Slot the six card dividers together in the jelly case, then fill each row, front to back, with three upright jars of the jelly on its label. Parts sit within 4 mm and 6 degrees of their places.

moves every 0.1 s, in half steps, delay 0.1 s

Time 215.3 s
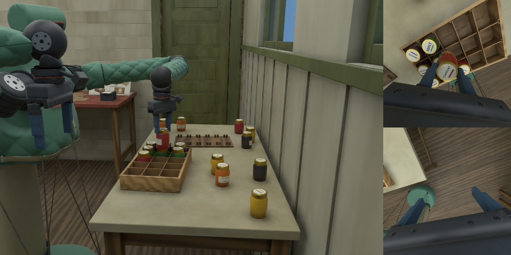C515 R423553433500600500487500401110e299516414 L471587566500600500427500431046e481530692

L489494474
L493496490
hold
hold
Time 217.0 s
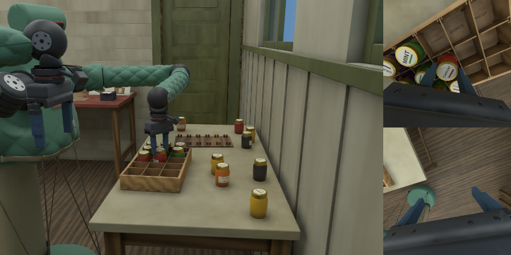C515 R423553433500600500487500401110e299516414 L469609562500600499427500432046e483543688

L499506503
hold
hold
hold
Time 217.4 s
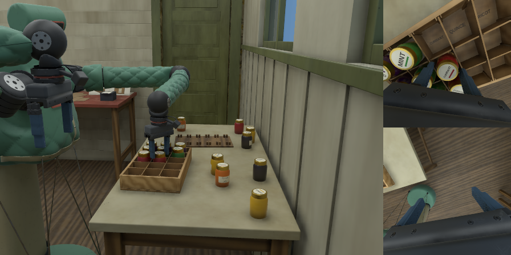C515 R423553433500600500487500401110e299516414 L469610562500600499427500432062e483543688

hold
hold
hold
L497496503
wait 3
L499484503
L500470504e500480496
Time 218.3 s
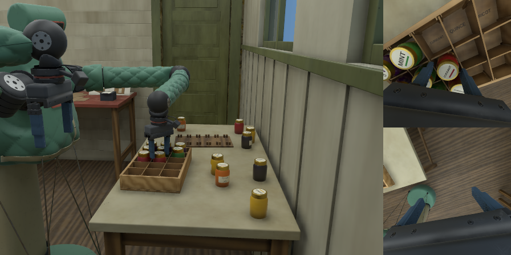C515 R423553433500600500487500401110e299516414 L469609563500600500427500431062e482543688

L508458518e498478514
L520458535499502498508e493484529
L538470560e487492554
L551492580e481504570
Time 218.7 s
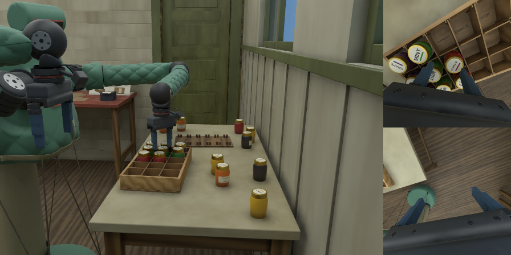C515 R423553433500600500487500401110e299515414 L474602570501600499427500432070e480538696

L558496590e476504579
L560496591500502500500e473502578
L560496591e472504574
L559498592e470506570
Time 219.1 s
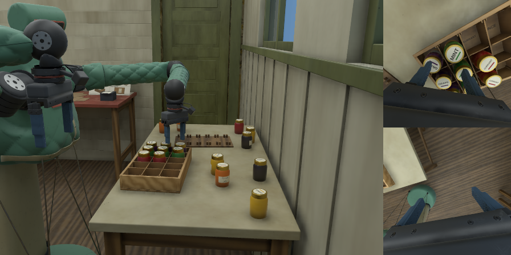C515 R423553433500600500487500401110e299515414 L487602589500600499426500433070e474539715

L559496592500502500500e469504564
L558498590e469504562
L559498592
L558498590
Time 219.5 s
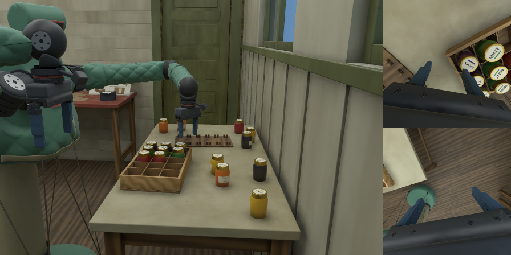C515 R423553433500600500487500401110e299515414 L500602609500600499425499433070e466539731

L558496590502502499500
L557496589
L558498590500502500500e474500536
L560498591
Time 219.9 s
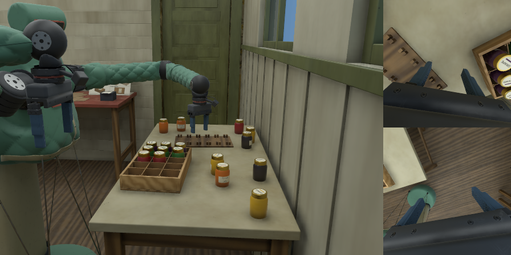C515 R423553433500600500487500401110e299515414 L512602626500600499425500434070e460540740

L560496591
L555498589501502497500
L558498590
L558498590500502500500e484498518
